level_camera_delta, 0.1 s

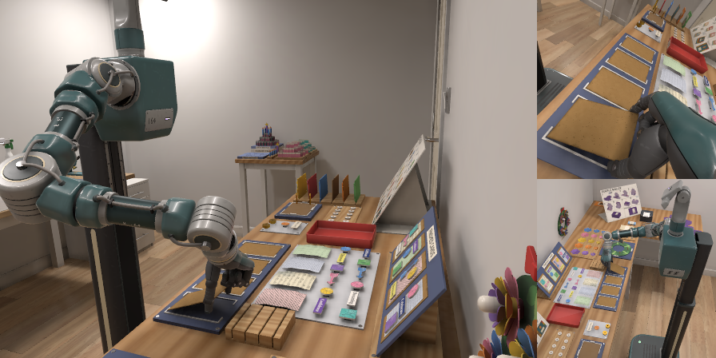R -115 390 701, -21 98 4, 37 4 93, 45, tips 15 6 124, 15 87 125, 7 44 65, -10 41 58, -22 41 53. Base. Camera 420, -1 21 98, 100 4 0

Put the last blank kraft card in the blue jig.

R499507500504500498485t501507500i500492500m500500500r500500500l500500501 B500500500
